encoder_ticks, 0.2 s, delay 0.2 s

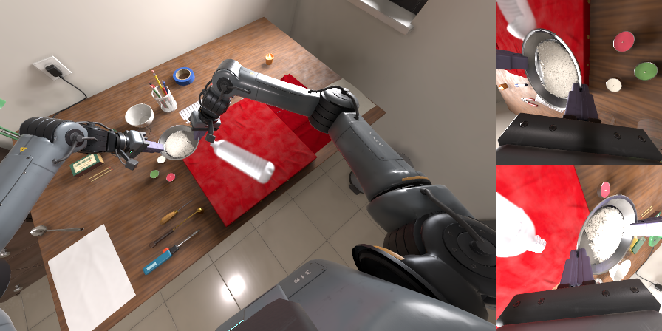R joints 72 25 -71 77 -67 -8 144, 611 -32 865, 21 47 -86, 13 85 50, 3. L joints 89 29 -100 66 -57 25 127, 635 120 865, 6 -51 -86, 12 86 -50, 3. Torso joints 328. Base. Camera 208 -28 1435, 31 -18 -93, -51 -86 0
2872,2336,1239,2924,1285,1962,3688,3,3065,2376,909,2796,1401,2331,3497,3,328,0,0,2048

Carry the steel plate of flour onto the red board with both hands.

2887,2440,1274,2937,1233,2025,3626,0,3073,2247,942,2730,1379,2308,3550,0,328,0,0,2048
